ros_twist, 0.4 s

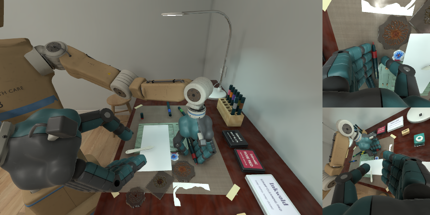R 685 195 243, 10 80 -59, 66 -50 -57, 36, tips 0 -33 180, 43 29 183, 14 29 183, -14 29 183, -43 29 183. L 692 472 28, 1 1 -100, -68 -74 -1, 27, tips 0 28 180, 43 -25 184, 14 -25 184, -14 -25 184, -43 -25 184. Camera 909 108 485, -63 58 -52, 69 73 -2

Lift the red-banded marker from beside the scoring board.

right_twist: {linear: {x: -0.002, y: -0.002, z: 0.002}, angular: {x: 0.00, y: 0.00, z: 0.00}}
right_gripper: {position: 0.036}
right_thumb: {thumb_x: 0.000, thumb_y: 0.000, thumb_z: 0.000}
right_index: {index_x: 0.000, index_y: 0.000, index_z: 0.000}
right_middle: {middle_x: 0.000, middle_y: 0.000, middle_z: 0.000}
right_ring: {ring_x: 0.000, ring_y: 0.000, ring_z: 0.000}
right_little: {little_x: 0.000, little_y: 0.000, little_z: 0.000}
left_twist: {linear: {x: 0.002, y: 0.005, z: -0.022}, angular: {x: -0.01, y: 0.01, z: 0.06}}
left_gripper: {position: 0.013}
left_thumb: {thumb_x: 0.000, thumb_y: -0.011, thumb_z: 0.000}
left_index: {index_x: 0.000, index_y: 0.015, index_z: 0.000}
left_middle: {middle_x: 0.000, middle_y: 0.015, middle_z: 0.000}
left_ring: {ring_x: 0.000, ring_y: 0.015, ring_z: 0.000}
left_little: {little_x: 0.000, little_y: 0.015, little_z: 0.000}
